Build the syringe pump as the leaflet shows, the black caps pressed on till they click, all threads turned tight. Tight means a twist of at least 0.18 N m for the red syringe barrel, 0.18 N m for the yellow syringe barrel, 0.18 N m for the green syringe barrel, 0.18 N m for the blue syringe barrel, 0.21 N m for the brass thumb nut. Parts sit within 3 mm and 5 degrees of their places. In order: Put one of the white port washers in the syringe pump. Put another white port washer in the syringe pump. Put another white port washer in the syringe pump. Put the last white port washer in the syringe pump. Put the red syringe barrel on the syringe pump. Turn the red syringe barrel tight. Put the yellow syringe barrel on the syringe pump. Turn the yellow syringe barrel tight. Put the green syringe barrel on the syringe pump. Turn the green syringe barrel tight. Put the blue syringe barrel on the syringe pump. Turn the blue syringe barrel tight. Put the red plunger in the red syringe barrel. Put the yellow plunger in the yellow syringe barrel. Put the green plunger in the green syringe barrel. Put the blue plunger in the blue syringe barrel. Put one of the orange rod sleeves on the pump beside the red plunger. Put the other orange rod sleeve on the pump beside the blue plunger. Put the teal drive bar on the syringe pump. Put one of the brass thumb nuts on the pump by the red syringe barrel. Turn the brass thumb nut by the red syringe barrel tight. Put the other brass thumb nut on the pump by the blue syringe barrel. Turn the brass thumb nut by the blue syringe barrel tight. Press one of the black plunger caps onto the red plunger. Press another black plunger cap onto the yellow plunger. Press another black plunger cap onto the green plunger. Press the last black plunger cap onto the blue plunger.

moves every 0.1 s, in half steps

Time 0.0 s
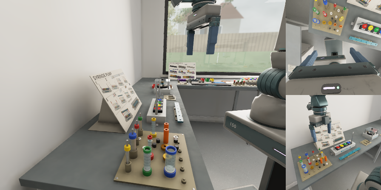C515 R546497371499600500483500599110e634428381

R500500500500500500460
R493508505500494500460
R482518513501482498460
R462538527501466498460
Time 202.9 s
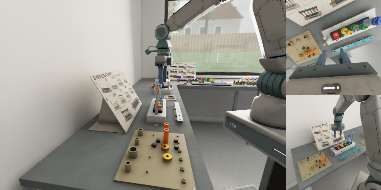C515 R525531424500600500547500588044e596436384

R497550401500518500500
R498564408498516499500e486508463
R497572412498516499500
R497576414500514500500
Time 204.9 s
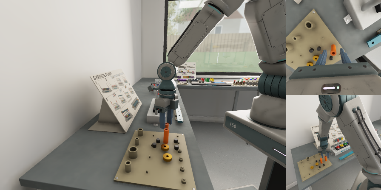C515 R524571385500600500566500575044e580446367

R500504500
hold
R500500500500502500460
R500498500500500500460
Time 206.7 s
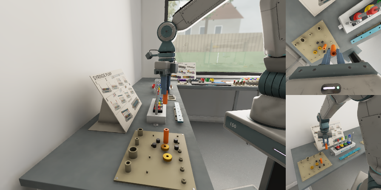C515 R523533393500600500557500582019e600435374

R485426583500464500500
R484438589500460500500
R484458593500460500500
R484478589500460500500
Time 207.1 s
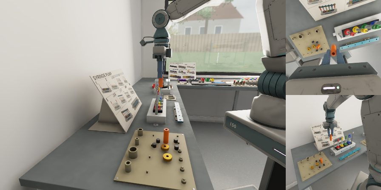C515 R520520411499600500532500595019e598435380

R488500569500470500500
R492512541500480500500
R497510519
hold
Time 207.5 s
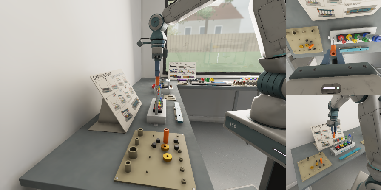C515 R518521421500600500517500599019e594437384

hold
hold
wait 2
R501500498
hold
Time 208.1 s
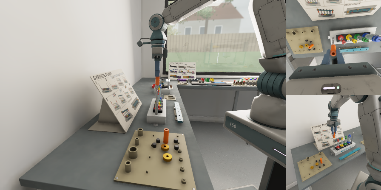C515 R518521421500600500517500599019e594437384

hold
hold
R498510499
R497520496
R497522496
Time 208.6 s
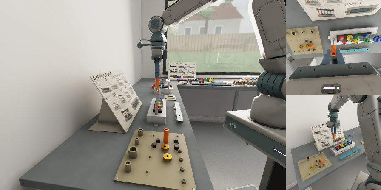C515 R517524421500600500517500599019e593438383

R500520500
R500524500
R500534500
R500552500
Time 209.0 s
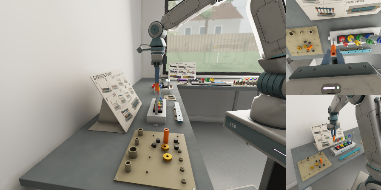C515 R517530421500600500517500598019e591438383

R500566500
R500570500
R498560499
R500542500e478512495
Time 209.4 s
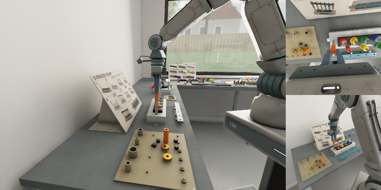C515 R517543421500600500517500599019e586441384

R500526500
R500512500
hold
hold
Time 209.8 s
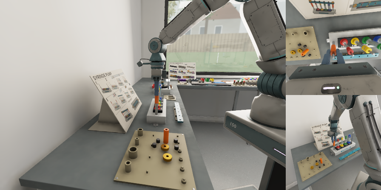C515 R517545421500600500517500598019e584442383

R500502500500500500519
hold
hold
hold
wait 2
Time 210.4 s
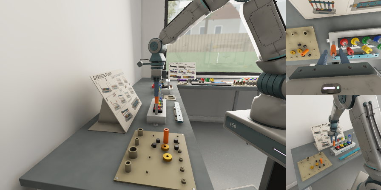C515 R517545421500600500517500598038e584442383

R500486500
R500470500
R499448497
R500436491
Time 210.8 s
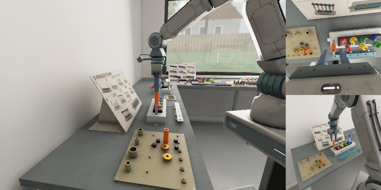C515 R517538420500600500517500599038e586441383

R502440471
R507458449
R508486422
R508508405501500498500
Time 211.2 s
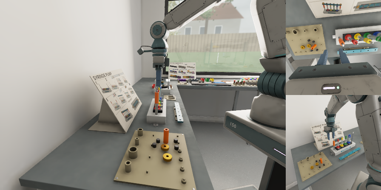C515 R518531409500600500517500598038e593437380

R509532400
R508546405
R509560412
R509568416
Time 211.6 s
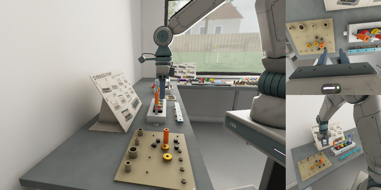C515 R520539391500600500517500598038e595437374

R509574421
R506576426
R506574439
R504570454
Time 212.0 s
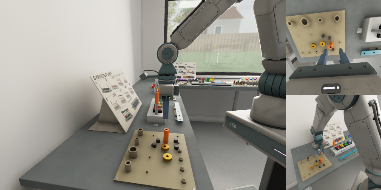C515 R521555376500600500517500598038e589441368

R503550474
R501530489
R500512500
hold
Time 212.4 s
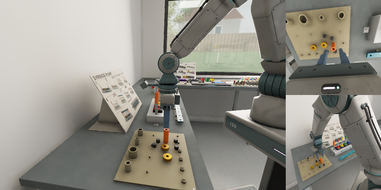C515 R522562373500600500517500598038e586443366

hold
hold
R501510498
R501522498
R501532498
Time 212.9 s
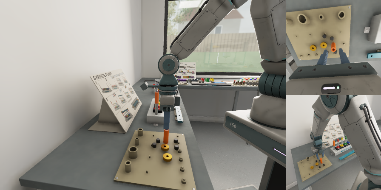C515 R522564373500600500517500598038e584444365

R500534500
R502530501
R500522500
R500512500
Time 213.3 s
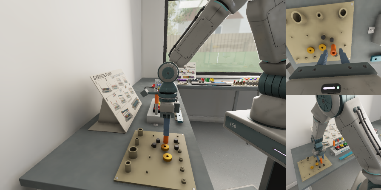C515 R522571373500600500517500598038e581446365

hold
hold
R500498500500500500462
hold
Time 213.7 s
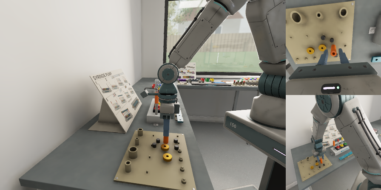C515 R522571373500600500517500598020e580447365

R500500500
hold
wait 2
R500486500
R500468500
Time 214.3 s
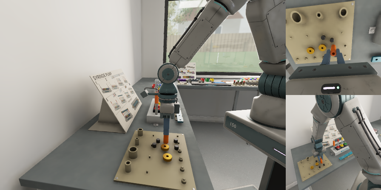C515 R522570373500600500517500598019e581446365

R499436502e541474500
R502412505
R502396517500502500500
R503396536500506500500
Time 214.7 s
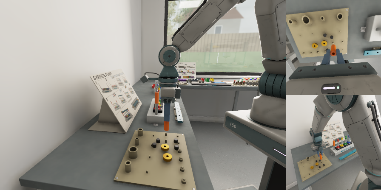C515 R522554374500600500518500598019e591440367

R504402556500512500500
R505410571500514500500
R505416580501516498500
R504420584501516498500
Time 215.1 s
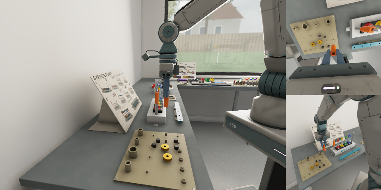C515 R523535388500600500527500596019e600435373

R505426587500516500500
R506436594500518500500
R506456603500520500500
R504476609500522500500
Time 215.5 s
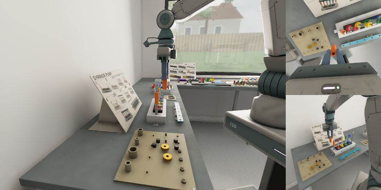C515 R524522404500600500537500593019e603434379

R506492615500522500500
R507498617500524500500
R507500617500524500500
R506500615502522501500
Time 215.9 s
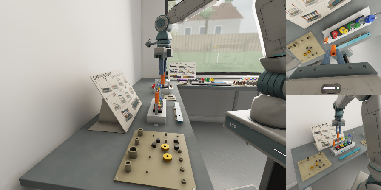C515 R525521431500600499553501584019e596436384

R508500616502522501500
R508500616501522498500e450528537
R507500617500524500500e448534542
R505502617500522500500e452536551
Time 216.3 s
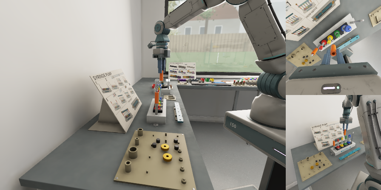C515 R527521454500600500566500575019e586442392

R508500616502522501500
R506500615502522501500
R507500609500522500500
R506500599500520500500
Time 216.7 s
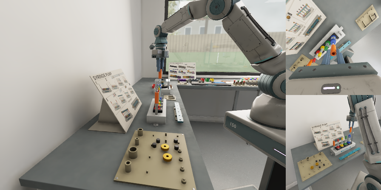C515 R528521478500600500577500564019e578450406

R506502574502514501500
R503504545502508501500
R501502519
R499500506500502500500
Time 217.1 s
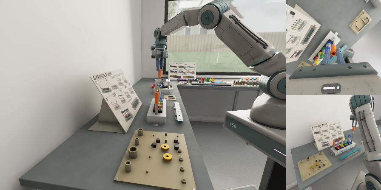C515 R529521489500600500581500558019e575455414

hold
hold
R501510498
R503520499
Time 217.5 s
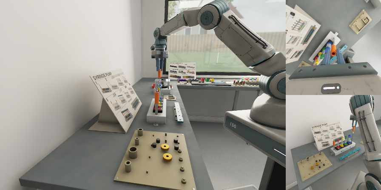C515 R529522489500600500582500558019e575456414

R503522499
R500520500
R500524500
R500534500
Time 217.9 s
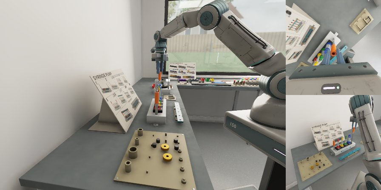C515 R529526489500600500582500558019e574456414

R500552500
R500568500
R499570502
R499560502
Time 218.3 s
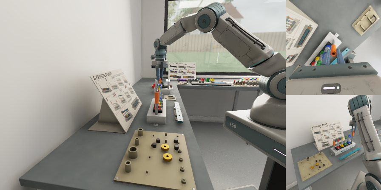C515 R529537489500600500582500558019e572459415

R500542500
R500526500
R500512500
hold
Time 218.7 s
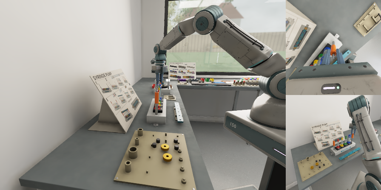C515 R529545489500600500582500558019e571460416

hold
R500502500500500500519
hold
hold
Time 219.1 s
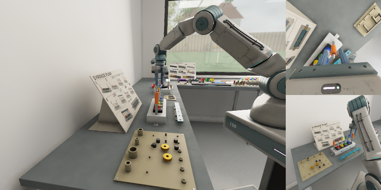C515 R529545489500600500582500558038e571460416

hold
R500498500
hold
hold
hold
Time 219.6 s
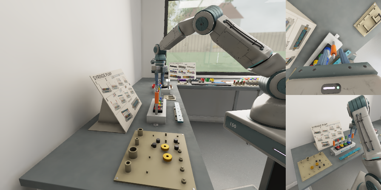C515 R529545489500600500582500558038e571460416

R500488500
R500470500
R502446496500502500500e507486488
R506430489500506500500
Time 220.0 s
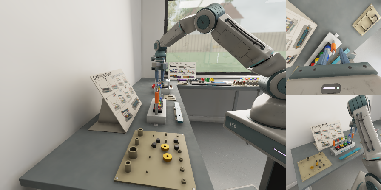C515 R529538489500600500582500557038e572459415

R515436472500514500500
R532454454500526500508
R544480431500540500500
R553502415501548498500
